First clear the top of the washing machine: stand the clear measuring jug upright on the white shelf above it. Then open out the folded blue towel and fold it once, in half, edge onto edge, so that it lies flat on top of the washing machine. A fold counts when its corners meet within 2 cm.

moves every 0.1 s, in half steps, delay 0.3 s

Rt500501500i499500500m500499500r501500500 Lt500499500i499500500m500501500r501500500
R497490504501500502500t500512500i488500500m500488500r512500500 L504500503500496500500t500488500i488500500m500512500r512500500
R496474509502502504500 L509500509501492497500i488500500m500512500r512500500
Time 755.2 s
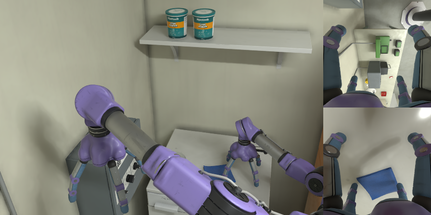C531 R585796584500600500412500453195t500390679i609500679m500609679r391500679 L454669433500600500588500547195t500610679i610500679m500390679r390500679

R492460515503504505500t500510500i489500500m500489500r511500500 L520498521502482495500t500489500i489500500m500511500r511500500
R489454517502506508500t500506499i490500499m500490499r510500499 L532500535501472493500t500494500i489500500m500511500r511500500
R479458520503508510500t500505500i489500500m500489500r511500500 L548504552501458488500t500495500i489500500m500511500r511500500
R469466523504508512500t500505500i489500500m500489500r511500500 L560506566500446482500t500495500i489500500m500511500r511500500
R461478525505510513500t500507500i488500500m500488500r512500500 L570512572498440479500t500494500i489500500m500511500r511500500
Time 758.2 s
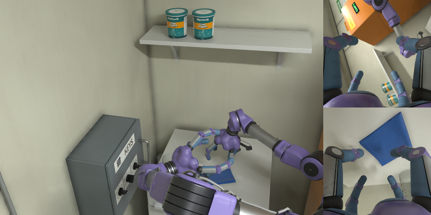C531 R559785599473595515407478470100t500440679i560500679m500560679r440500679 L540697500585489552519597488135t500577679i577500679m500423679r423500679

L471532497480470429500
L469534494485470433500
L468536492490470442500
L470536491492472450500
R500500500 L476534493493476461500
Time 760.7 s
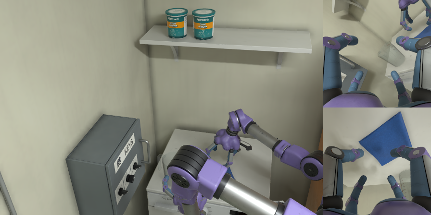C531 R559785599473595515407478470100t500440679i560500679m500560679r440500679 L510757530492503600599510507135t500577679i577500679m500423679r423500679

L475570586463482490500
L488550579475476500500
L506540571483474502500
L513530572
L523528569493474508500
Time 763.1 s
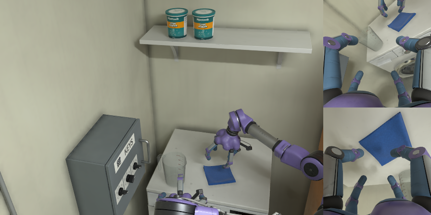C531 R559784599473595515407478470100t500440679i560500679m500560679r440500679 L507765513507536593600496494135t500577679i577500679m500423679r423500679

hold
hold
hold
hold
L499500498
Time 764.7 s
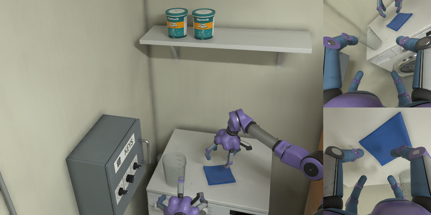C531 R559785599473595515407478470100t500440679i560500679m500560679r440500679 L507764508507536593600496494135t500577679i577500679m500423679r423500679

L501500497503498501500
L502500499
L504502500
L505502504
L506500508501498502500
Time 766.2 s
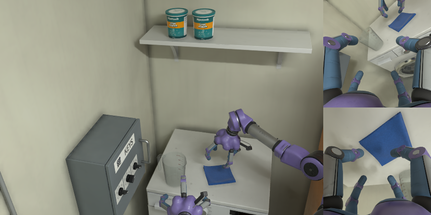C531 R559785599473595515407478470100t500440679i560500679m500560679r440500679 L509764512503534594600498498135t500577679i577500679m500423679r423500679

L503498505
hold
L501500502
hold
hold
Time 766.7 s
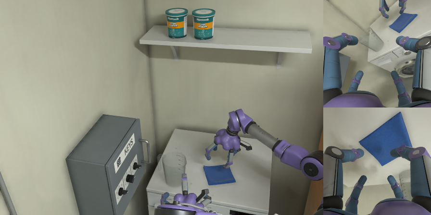C531 R559785599473595515407478470100t500440679i560500679m500560679r440500679 L510764513501534594600498499135t500577679i577500679m500423679r423500679

hold
L498500492502496490500
L498496483503494480500
L498484483507494474500
L498474488509492475500
L499468494512492476500
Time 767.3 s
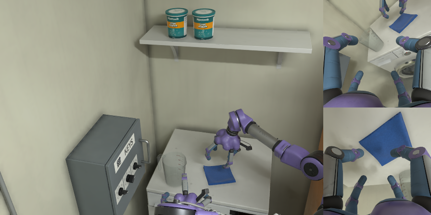C531 R559785599473595515407478470100t500440679i560500679m500560679r440500679 L510764513501534594600496500135t500577679i577500679m500423679r423500679

L501464497515492476500
L500460500518494479500
L501460502519494481500
L492462502520492487500
L480464501520488499500
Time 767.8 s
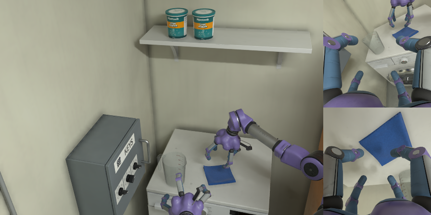C531 R559785599473595515407478470100t500440679i560500679m500560679r440500679 L510757510501525597596473506135t500577679i577500679m500423679r423500679

L469472496518484504500
L462482488516480505500
L459488483516478501500
L459490479518476495500
L470486482518482495500
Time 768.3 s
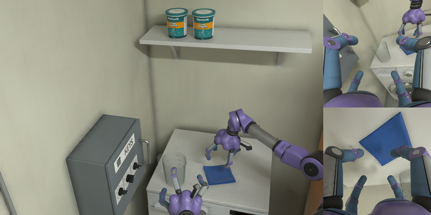C531 R559785599473595515407478470100t500440679i560500679m500560679r440500679 L505747510492507599593465510135t500577679i577500679m500423679r423500679

L488482490517490498500
L502488499513498500500
L509498504509502500500
L507504505504502500500
hold
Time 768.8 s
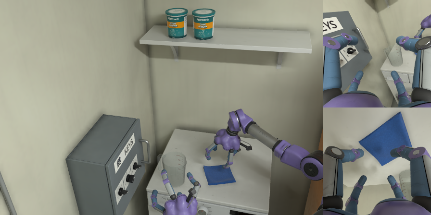C531 R559785599473595515407478470100t500440679i560500679m500560679r440500679 L498743507478493597590461518135t500577679i577500679m500423679r423500679

hold
hold
L500504500
L500510504502500499500
L505518513500500500500
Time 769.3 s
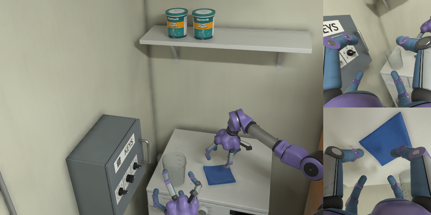C531 R559785599473595515407478470100t500440679i560500679m500560679r440500679 L499743508478490597590460516135t500577679i577500679m500423679r423500679

L512526523496504502500
L518532534488512511500
L516538543475518522500
L506544545468520530500
L494548544465520532500
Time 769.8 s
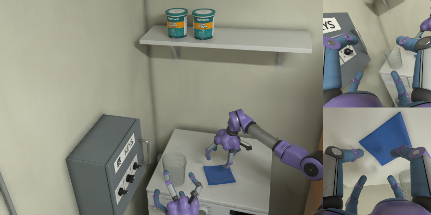C531 R559785599473595515407478470100t500440679i560500679m500560679r440500679 L501747511480491598591462515135t500577679i577500679m500423679r423500679

L488552549467518527500
L493554560472514519500
L508554570479508511500
L521548577480506506500
L521544582480504504500
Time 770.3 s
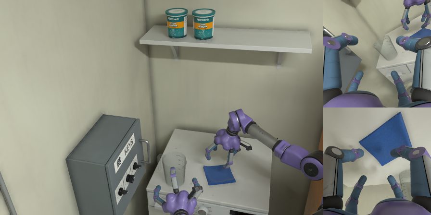C531 R559785599473595515407478470100t500440679i560500679m500560679r440500679 L501759522495512599599487507135t500577679i577500679m500423679r423500679

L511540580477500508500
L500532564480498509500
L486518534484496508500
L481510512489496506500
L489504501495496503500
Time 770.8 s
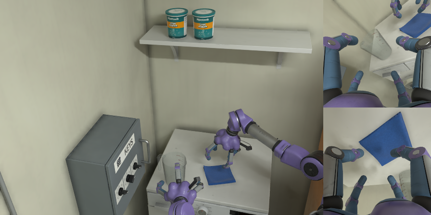C531 R559785599473595515407478470100t500440679i560500679m500560679r440500679 L505773544498531595600497503135t500577679i577500679m500423679r423500679

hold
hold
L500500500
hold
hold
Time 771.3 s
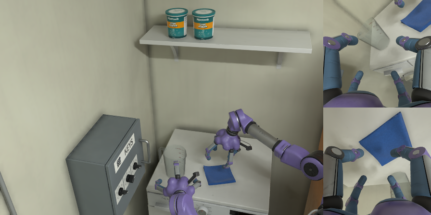C531 R559785599473595515407478470100t500440679i560500679m500560679r440500679 L502775547494537593600500506135t500577679i577500679m500423679r423500679

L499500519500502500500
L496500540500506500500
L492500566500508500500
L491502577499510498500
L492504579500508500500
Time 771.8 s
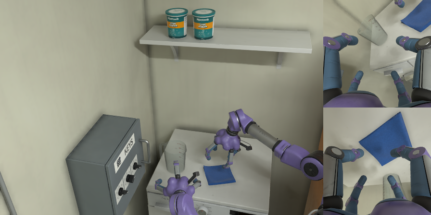C531 R559785599473595515407478470100t500440679i560500679m500560679r440500679 L502775549495537593600500505135t500577679i577500679m500423679r423500679

L495508573500506500500
L498514564
L500518559
L502522555498500501500
L500524552
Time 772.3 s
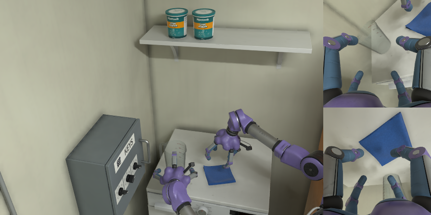C531 R559785599473595515407478470100t500440679i560500679m500560679r440500679 L500776568503537593600500497135t500577679i577500679m500423679r423500679

L502522546
L501518536
L502510521
L499504507
hold
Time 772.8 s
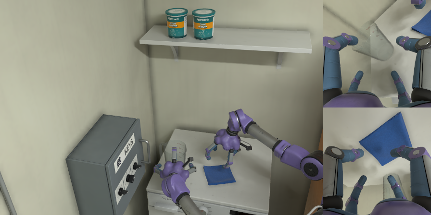C531 R559785599473595515407478470100t500440679i560500679m500560679r440500679 L501782582503538593600500497135t500577679i577500679m500423679r423500679

hold
hold
L500500509t500488500i488500500m500512500r512500500
L500500518
L503500523t500488500i488500500m500512500r512500500
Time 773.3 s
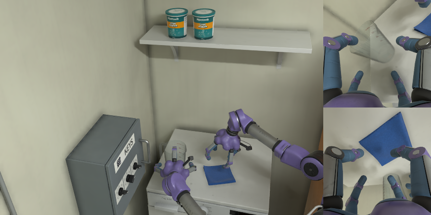C531 R559785599473595515407478470100t500440679i560500679m500560679r440500679 L501783584503538593600500497135t500577679i577500679m500423679r423500679

L503500519t500488500i488500500m500512500r512500500
L502500512t500488500i488500500m500512500r512500500
Lt500488500i488500500m500512500r512500500
Lt500487500i488500500m500512500r512500500
Lt500487500i488500500m500512500r512500500
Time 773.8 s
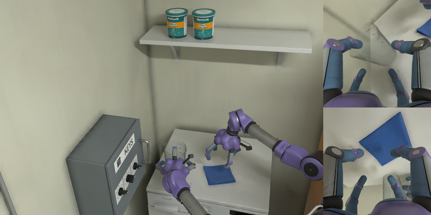C531 R559785599473595515407478470100t500440679i560500679m500560679r440500679 L501782588503538593600500497103t500560679i562500679m500438679r438500679

Lt500487500i488500500m500512500r512500500
Lt500487500i501500500m500512500r512500500
Lt500488500i503500500m500512500r512500500
Lt500494500m500512500r512500500
Lt500498499i494500499m500502499r502500499
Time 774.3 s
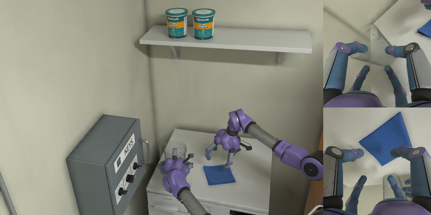C531 R559785599473595515407478470100t500440679i560500679m500560679r440500679 L501782588503538593600500497065t500540679i545500679m500456679r456500679

Lt500495497i486500497m500506497r506500497
Lt500499500i489500500m500503500r503500500
Lt500499500i499500500m500502500r502500500
Lt500497499i497500498m500506498r506500498
Lt500492497i490500495m500512495r511500495
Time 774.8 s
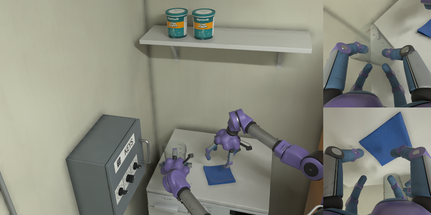C531 R559785599473595515407478470100t500440679i560500679m500560679r440500679 L501782588503538593600500497042t500530678i541500678m500468677r468500677

L500500500t500492496i488500495m500512495r511500495
Lt500492497i488500496m501511496r509500497
hold
hold
Lt500497500i493499498m502504499r503500500
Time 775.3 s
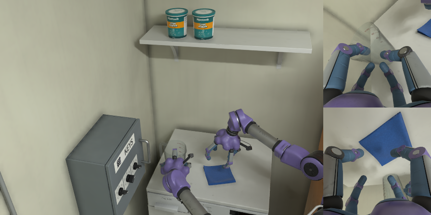C531 R559785599473595515407478470100t500440679i560500679m500560679r440500679 L501782588503538592600500497025t500523675i537501676m498478674r479500673

hold
hold
Lt500500501i497500500m502500501r498500501
Lt500502502i501500501m502497503r495500503
Lt500504503i503499502m501495504r492500504
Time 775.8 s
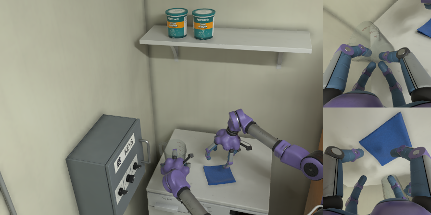C531 R559785599473595515407478470100t500440679i560500679m500560679r440500679 L501782588503538592600500497018t500519675i533500676m498481673r484500673

Lt500504502m501495503r494500503
Lt500501501i500500501m501497502r497500502
hold
Lt500500501i500501500m500499501r499500501
hold
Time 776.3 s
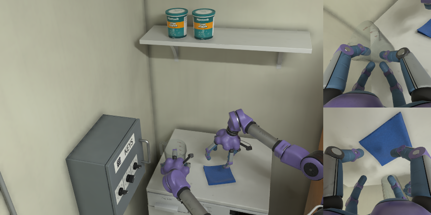C531 R559785599473595515407478470100t500440679i560500679m500560679r440500679 L501783588503538592600500497026t500523678i537500678m499477677r477500677

hold
Li499499500
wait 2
L500482500
L500462500498500501500
L500442500496500500500
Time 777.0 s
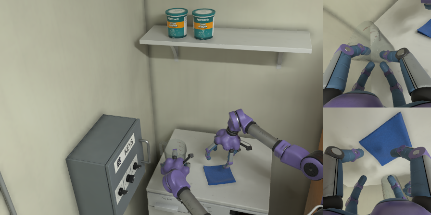C531 R559785599473595515407478470100t500440679i560500679m500560679r440500679 L501782588503538592600500497027t500523679i537500679m500476678r476500678

L502434499
L506428499496502500500t500508500i494500500m501493501r493500501
L512424501496502500500
L521412500496504500500
L529404498496506500500
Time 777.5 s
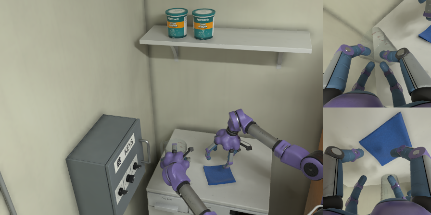C531 R559785599473595515407478470100t500440679i560500679m500560679r440500679 L501771588503540592600500497028t500523679i537500679m499476678r476500678

L535394497496506500500
L541392496496506500500
L543390495497508499500
L543392495497508499500
L543392495497508499500
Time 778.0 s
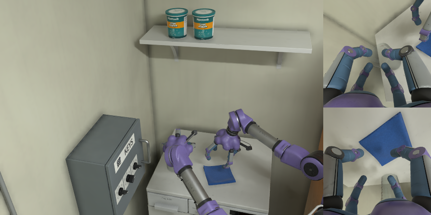C531 R559785599473595515407478470100t500440679i560500679m500560679r440500679 L508746587506544590600500493042t500531679i531500679m500469679r469500679

L544392497498506501500
L546392496498506501500
L547392495497506499500
L547392495499506498500
L548394497
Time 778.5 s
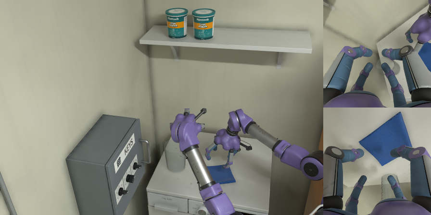C531 R559785599473595515407478470100t500440679i560500679m500560679r440500679 L519721586510545589599500488042t500531679i531500679m500469679r469500679

L550396496500504500500
L554394494500504500500
L554396494
L554396494502502499500
L554398494502504499500
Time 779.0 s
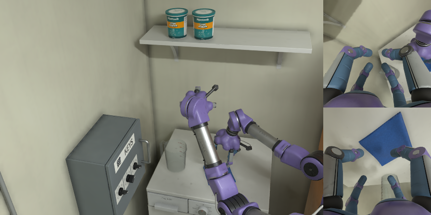C531 R559785599473595515407478470100t500440679i560500679m500560679r440500679 L531693585514546588599500484042t500531679i531500679m500469679r469500679

L554398494
L554396494502502499500
L554396494503502501500
L553396493
L554396494502502499500
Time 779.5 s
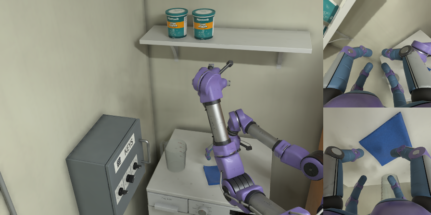C531 R559785599473595515407478470100t500440679i560500679m500560679r440500679 L547663583516545588598500482042t500531679i531500679m500469679r469500679

L554396494502502499500
L554398494502502499500
L555396493503502501500
L555398493503504501500
L549404494
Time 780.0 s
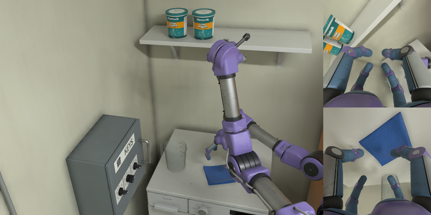C531 R559785599473595515407478470100t500440679i560500679m500560679r440500679 L560639582518544588598500480042t500531679i531500679m500469679r469500679

L542414494504502498500
L534434496
L523456497
L511478499
hold
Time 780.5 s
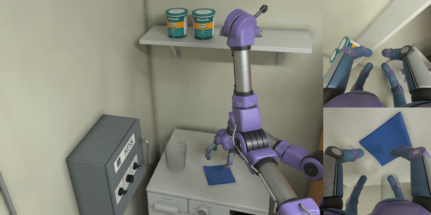C531 R559785599473595515407478470100t500440679i560500679m500560679r440500679 L573613580520543588598500478042t500531679i531500679m500469679r469500679

L500500500
hold
hold
L493518499t500512500i512500500m500488500r488500500
L483538498t500524500i524500500m500476500r476500500
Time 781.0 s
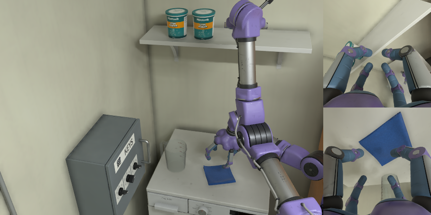C531 R559785599473595515407478470100t500440679i560500679m500560679r440500679 L576607580520542588598500478042t500531679i531500679m500469679r469500679

L471566497498498501500t500534500i534500500m500466500r466500500
L463586495498496501500t500535500i537500500m500463500r463500500
L455608492497496499500t500524500
L448624491496496500500
L445632491496496500500
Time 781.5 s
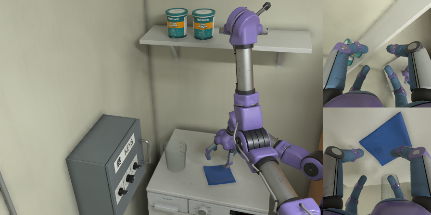C531 R559785599473595515407478470100t500440679i560500679m500560679r440500679 L573614579519542589598500479084t500553679i551500679m500449679r449500679

L445632491496494500500
L443632491496494500500
L441632491496496500500
L439630492496496500500
L436628491496494500500
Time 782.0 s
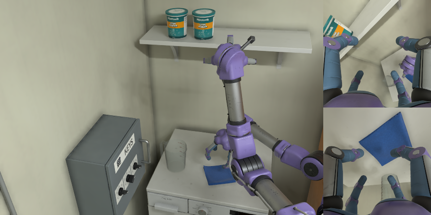C531 R559785599473595515407478470100t500440679i560500679m500560679r440500679 L558649577515544589599500484134t500577679i577500679m500423679r423500679

L435626489496494502500
L435626489496496502500
L433624488496496500500
L430622487496496500500
L427620486496496500500
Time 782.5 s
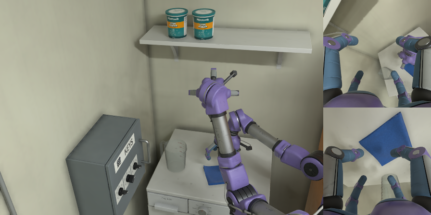C531 R559785599473595515407478470100t500440679i560500679m500560679r440500679 L542682574511546588599500488134t500577679i577500679m500423679r423500679

L427622486498494501500
L425620487498494501500
L425620487
L423620487497496499500
L425620487497494499500
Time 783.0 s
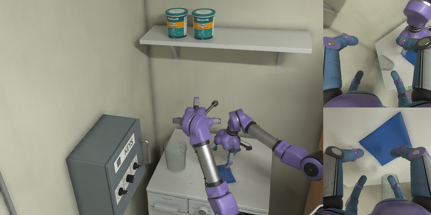C531 R559785599473595515407478470100t500440679i560500679m500560679r440500679 L525711571508548587600500492134t500577679i577500679m500423679r423500679

L434614490498494501500
L444612496498496501500
L463604506
L479594516
L492588523
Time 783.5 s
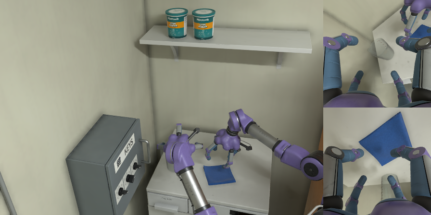C531 R559785599473595515407478470100t500440679i560500679m500560679r440500679 L506742568504550586600500495134t500577679i577500679m500423679r423500679

L497582524
L502568521
L504548516
L502524508
L501508502500498500500
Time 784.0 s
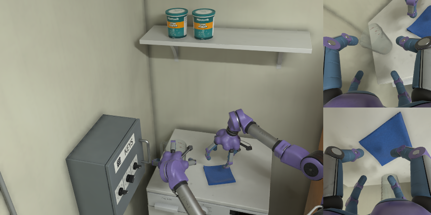C531 R559785599473595515407478470100t500440679i560500679m500560679r440500679 L500767572504551586600500496134t500577679i577500679m500423679r423500679

L500500500
hold
hold
L501506515498500501500
L502516529
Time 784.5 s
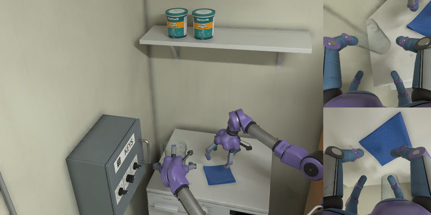C531 R559785599473595515407478470100t500440679i560500679m500560679r440500679 L500774574503550586600500497134t500577679i577500679m500423679r423500679

L504522541
L505524543
L506524545
L503526544498500501500t500494500i494500500m500506500r506500500
L503522539t500488500i488500500m500512500r512500500
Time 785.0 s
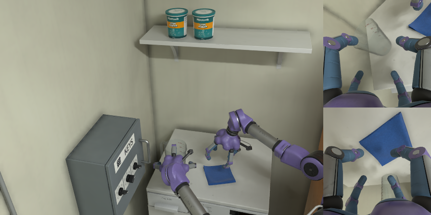C531 R559785599473595515407478470100t500440679i560500679m500560679r440500679 L500777579503551586600500497134t500577679i577500679m500423679r423500679

L502518533t500488500i488500500r512500500
L500510518498498501500t500488500i488500500m500512500r512500500
L501504506t500488500i488500500m500512500r512500500
Lt500488500i488500500m500512500r512500500
Lt500487500i488500500m500512500r512500500
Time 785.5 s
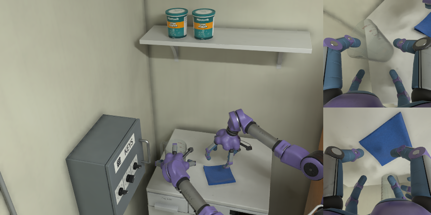C531 R559785599473595515407478470100t500440679i560500679m500560679r440500679 L501783590503552585600500496112t500566679i566500679m500434679r434500679

Lt500487500i488500500m500513500r512500500
Lt500487500i488500500m500512500r512500500
Lt500487500i488500500m500513500r512500500
Lt500487500i488500500m500513500r512500500
Lt500489500i488500500m500513500r512500500
